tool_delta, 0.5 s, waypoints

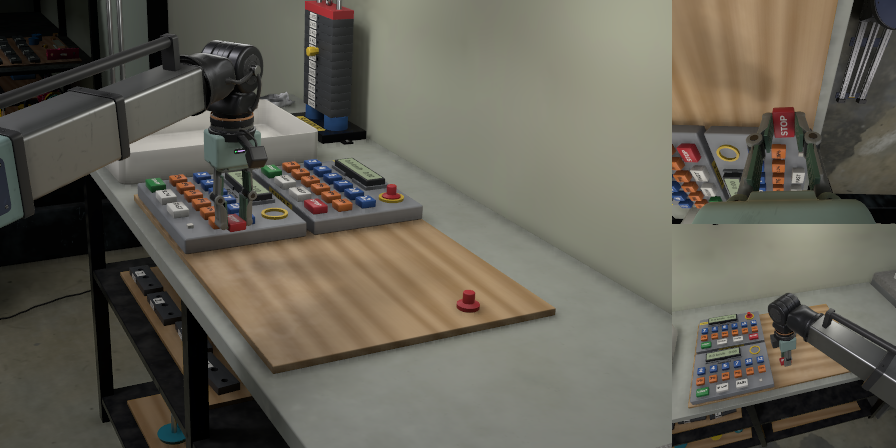R -141 527 1380, 0 100 0, -87 0 -49, 26. Base. Camera 618, 1 36 93, 100 -3 0

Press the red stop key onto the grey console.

R400528506500499508474 B500500500
